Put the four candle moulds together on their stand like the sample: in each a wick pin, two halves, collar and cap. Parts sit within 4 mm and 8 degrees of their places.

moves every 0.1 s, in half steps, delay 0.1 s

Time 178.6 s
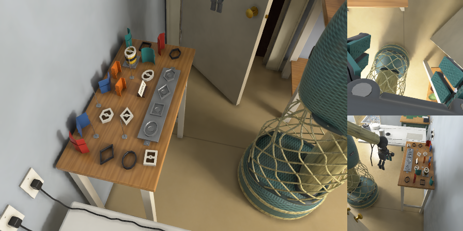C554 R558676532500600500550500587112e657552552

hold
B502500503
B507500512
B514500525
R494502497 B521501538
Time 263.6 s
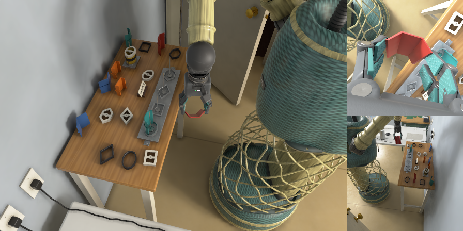C554 R523694398500600500400500496070e531571498

R477484503494500500500
R455476506489500500500
R434470507484500499500
R408470510477500497500e476550583
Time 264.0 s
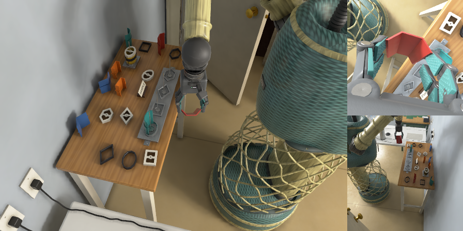C554 R518691398500600496400500496070e531572503

R393474511473500499500e470566592
R383484513470500499500e469574585
R381490511470500499500e469578576
R381496511469500500500e469584568
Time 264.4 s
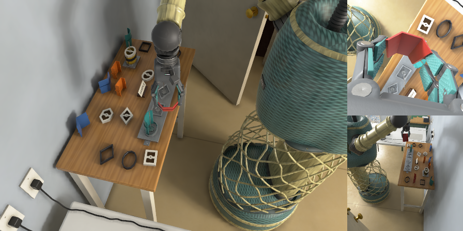C554 R496686401502597477400501495070e525585521

R381500511469502500500e469588559
R380510513469502500500e466596551
R380522513470500499500e465602541
R381548511472500500500e462616533
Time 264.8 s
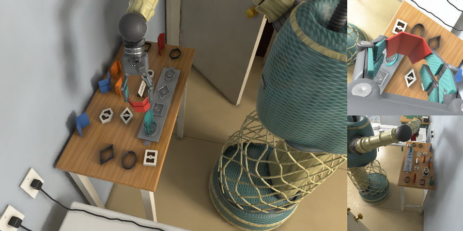C554 R470686404503590456400501495070e518604534

R385572510470502501500
R400596510472502500500
R415606508477500500500
R441602503484500501500e476606501
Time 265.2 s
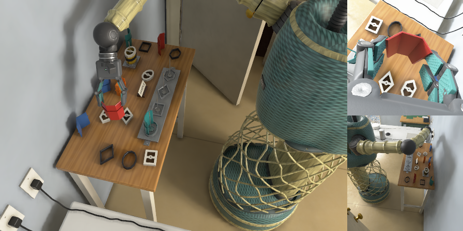C554 R446700407504579439400501495070e510630539

R463588500490502501500
R484562499
R496536499
R501514496
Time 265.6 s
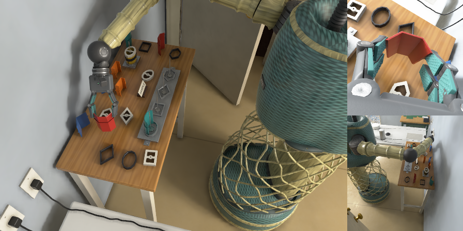C554 R436719408504574433400501495070e506648539

R503504497
hold
hold
R500506497
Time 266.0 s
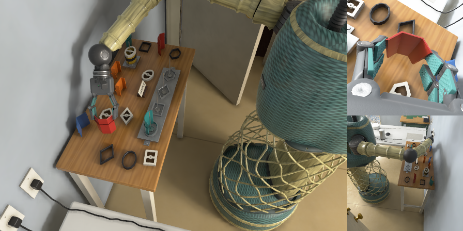C554 R437721408503574433400501496070e506648538

R500516497
R500520500
R500516500
R501512499
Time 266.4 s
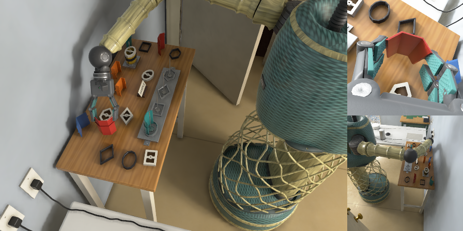C554 R436724408504574433400501495070e505650538

R501508499
hold
hold
hold
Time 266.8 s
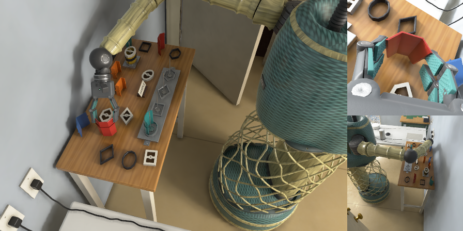C554 R436726408503574433400501496070e505651538

hold
R501502499
R500504500
R500504500
R500504500
hold
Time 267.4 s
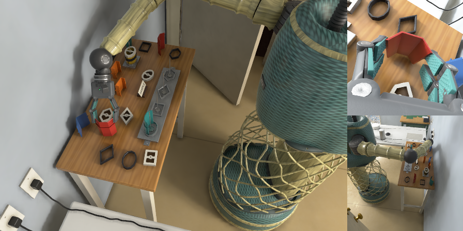C554 R436726408503574433400501496070e505651538

R501502499
R501502499
R501504499
R500504500
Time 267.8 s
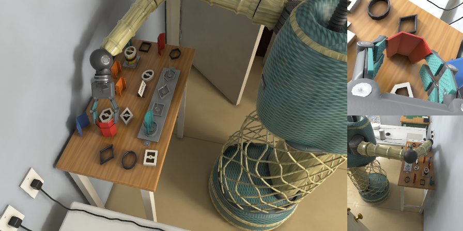C554 R436727408503574433400501496070e505651538

R500500500
hold
hold
hold
hold
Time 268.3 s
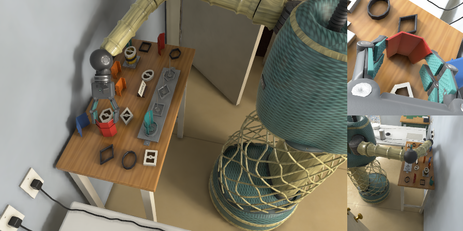C554 R436727408503574433400501496070e505651538

hold
R500500500500500500523
hold
hold
hold
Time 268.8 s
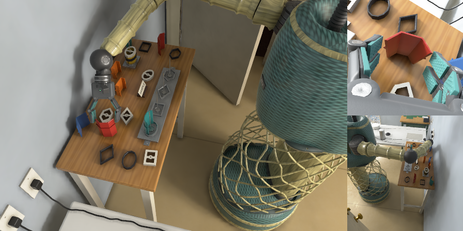C554 R436727408503574433400501496093e505652538

hold
R500494503
R500488506
R500476514
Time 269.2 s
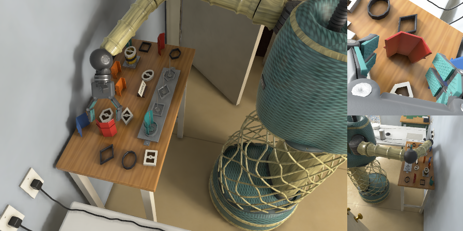C554 R436727408503574433400501496094e505651538

R499466521
R499458527
R499454530
R499460524
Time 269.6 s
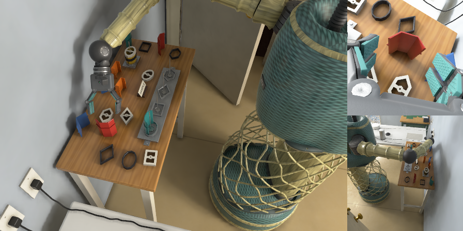C554 R436719413503574433400500496094e507648541

R499470518
R499484510
hold
R501500499
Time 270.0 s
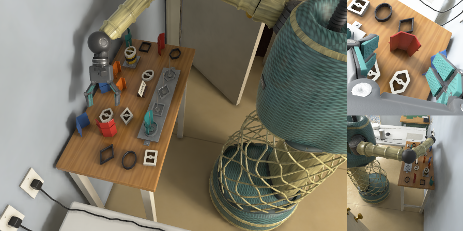C554 R436714417503574433400500496093e510644545

hold
hold
R500498497501504499500
R500498494506512500500
R500496489511524500500e501448484
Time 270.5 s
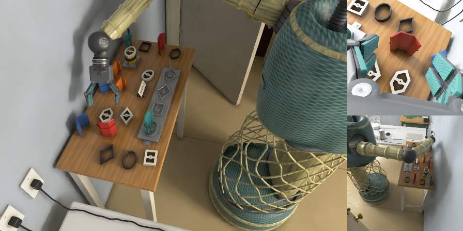C554 R436714416502574433400501498094e510644544

R503494483518536499460e503412466
R501492479523548497460e503376438
R501492476525554494460e507350405
R501492476527558490469e511342373
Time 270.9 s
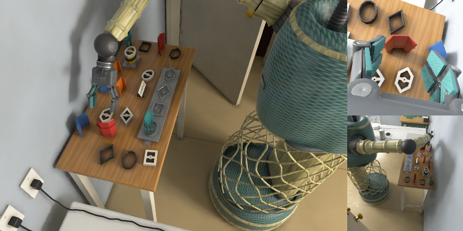C554 R436713413486583445404501527063e510626537

R503492477528562486500e516352349
R501490476528568483500e521372335
R501492473530572479500e521406332
R503494472527574473500
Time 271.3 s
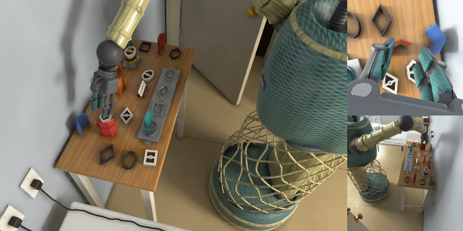C554 R436711408476593472427502568045e513596508

R504496470523576469500
R504498470517572469500
R506498472511560472500e490514422
R506500477507548476500e487522450
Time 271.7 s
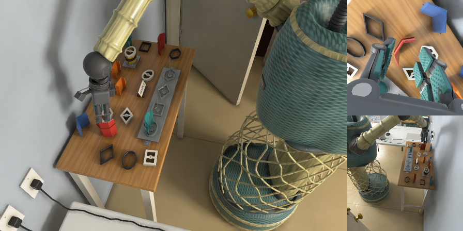C554 R437710402489599496472501596046e515589479

R503500486504534484500e490518470
R503502492501520490500
hold
hold
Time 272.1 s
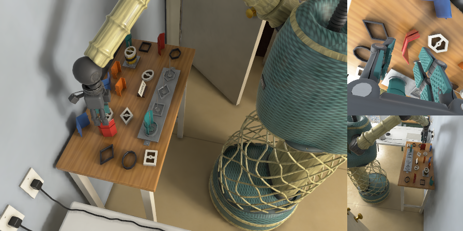C554 R437710399500600500494500600045e513593472

R500498500500500500500
hold
R500502500
R499518504
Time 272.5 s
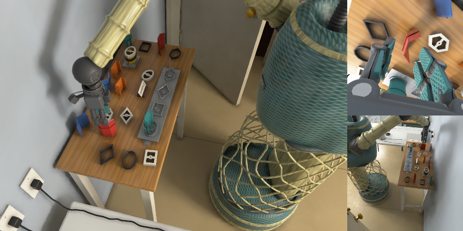C554 R437710399500600500494501600046e512593472

R497536506
R497542506
R499536504500500500482
R500528503
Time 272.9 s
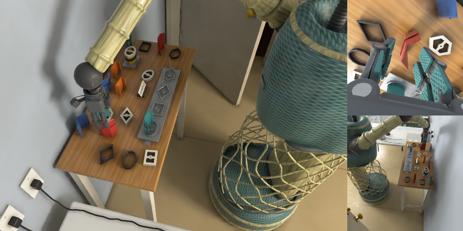C554 R437717400500600500494500600046e511596471

R500520500
R500510500
hold
hold
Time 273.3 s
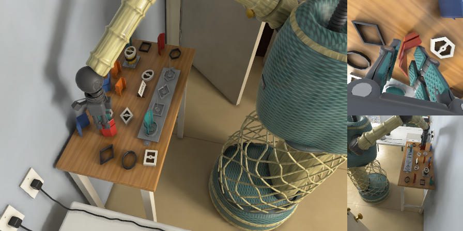C554 R437721400500600500494501600028e510598470

R500498500500500500481
R500500500
hold
hold
hold
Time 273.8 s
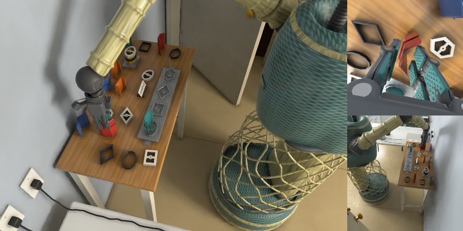C554 R437721400500600499494501600027e510598470

hold
hold
R500500500500500500495
R500500500501500501495
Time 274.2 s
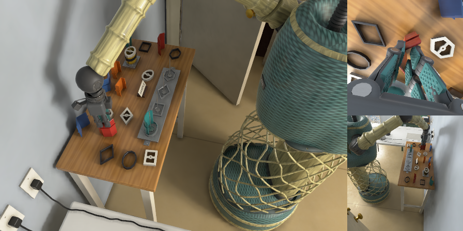C554 R437721400500600499494501600012e510598470

hold
R501500499500500500500
hold
hold
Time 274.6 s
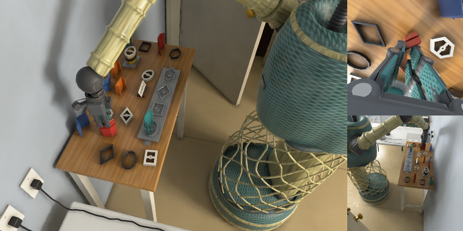C554 R437721400500600500494500600012e510598470

R501490501
R503478503500498500500
R510458513500494500500e513476524
R520442525500488500500e520462540
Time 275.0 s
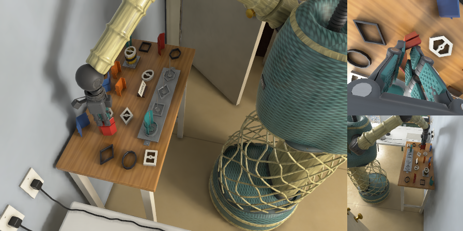C554 R437718401500600500493500600012e510596471

R534426542500482500500e532446558
R545416557500476500500e542436574
R558412572501468499500e549434592
R565412585501464499500e556438605
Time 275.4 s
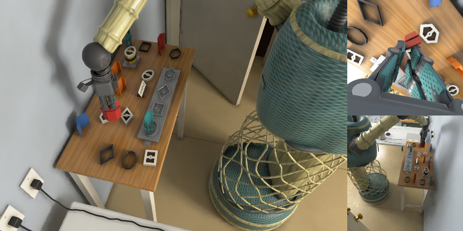C554 R445702411499600499478500598012e517585482

R569420589501460499500e561448612
R572432589500460497500
R571452591500460497500
R569470589501460499500
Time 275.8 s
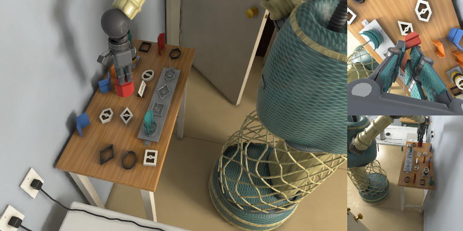C554 R460686429499600499451500587012e530573506

R571486591501460499500e551494605
R571496591503460497500e548504608
R571502591503460497500e551510605
R571502591501460499500e556514605
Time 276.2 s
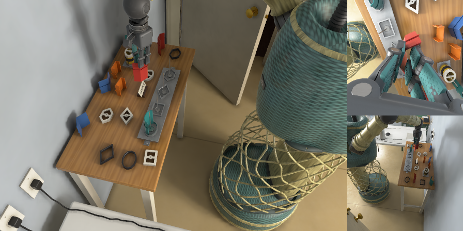C554 R475683449499600499428500569012e542571529

R571500591501460499500e561520606
R571498591501462499500e565524605
R568500588501462499500e569530600
R566502583501462499500e571536596
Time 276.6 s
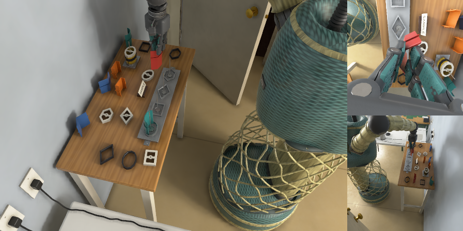C554 R491683468499600499411500546012e556575552

R559502574501468499500e564536583
R548500559501474499500e552532567
R532504541501480499500e534526545
R520510525501488499500e520518525
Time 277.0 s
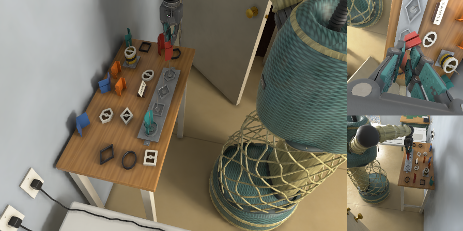C554 R502683482499600499403500525012e570582570

R508526511501494499500e499514510
R503544503e483512500
R500568500e469516494
R500584500e462520493
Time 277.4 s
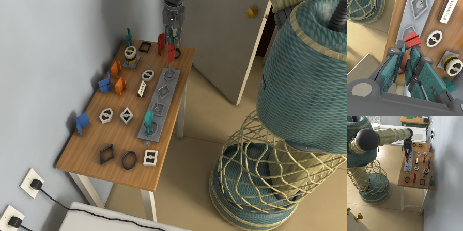C554 R504691484500600500402500521012e571586573

R500586500e458522491
R500574500e463520491
R501552499e473514493
R501532499e484510496
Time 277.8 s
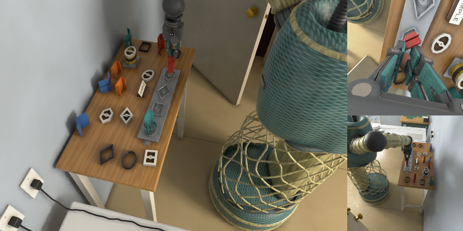C554 R504708485500600500402501521012e562590572

R501514499
hold
hold
hold
hold
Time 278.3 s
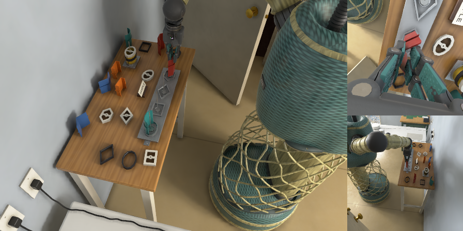C554 R504711484500600500402500521012e560591571

R500508500
R500516503
R500520503
R500518503
R500514500
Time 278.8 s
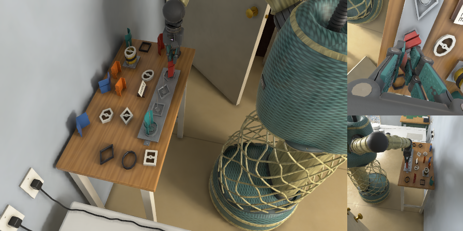C554 R504714485500600500402500521012e559592571

R501510499
R501508499
R500508500
R500508500
